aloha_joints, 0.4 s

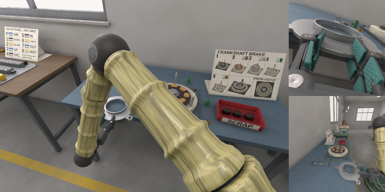R joints 112 -19 29 108 -123 -106 -15, 716 21 3, 85 -53 0, -53 -85 0, 50. Torso joints 568. Base. Camera 133 -24 609, 75 -22 -62, -28 -96 0
[1.955, -0.326, 0.511, 1.880, -2.140, -1.842, -0.254, 0.45, 0.568, 0.000, 0.000, 0.000]

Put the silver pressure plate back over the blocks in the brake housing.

[1.951, -0.323, 0.480, 1.863, -2.166, -1.831, -0.259, 0.45, 0.568, 0.000, 0.000, 0.000]
